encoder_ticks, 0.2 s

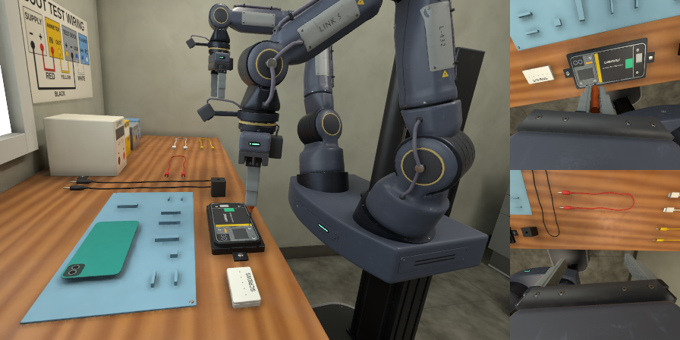R joints -5 -1 -13 91 -20 88 -8, 362 -361 1070, 0 0 -100, 0 -100 0, 110. L joints -65 33 -59 112 10 53 161, 391 128 902, 0 0 -100, -37 -93 0, 14. Torso joints 437. Camera 550 571 1085, -33 -90 -27, -94 32 7
1990,2032,1898,3081,1818,3047,1960,110,1310,2425,1373,3323,2164,2652,3880,14,437

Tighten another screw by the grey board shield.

1990,2032,1898,3081,1818,3047,1960,110,1314,2426,1376,3322,2165,2654,3878,0,437
